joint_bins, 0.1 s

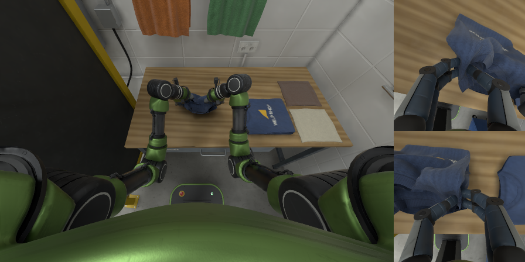R joints -8 19 119 39 -108 106, 579 -91 982, 41 0 -91, 10 -99 4, 4, tips 0 -10 142, 12 10 145, -12 12 145. L joints -11 16 121 31 -94 122, 582 75 982, 41 1 -91, 23 -97 9, 7, tips 0 20 144, 12 -6 146, -12 -3 146. Torso joints 563. Base. Head 0 62. Camera 99 0 1550, 47 0 -88, 0 -100 0

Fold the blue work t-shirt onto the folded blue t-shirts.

128 128 128 128 128 128 0 128 128 128 128 128 128 128 128 128 128 128 128 128 128 128 0 128 128 128 128 128 128 128 128 128 134 128 128 128 128 128
